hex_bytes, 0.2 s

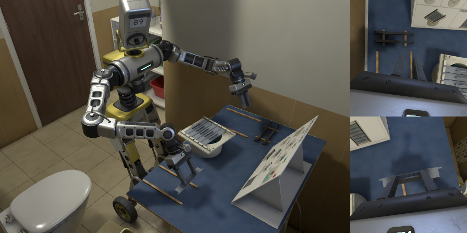R 44 874 805, 39 87 -31, -62 0 -79, 59. L 347 797 1210, 33 86 -38, -76 0 -65, 22. Base. Camera 1810, -1 58 81, 100 1 0

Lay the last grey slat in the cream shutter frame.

8BD6A96677EE8038217FD800800800800800800CCF800800800
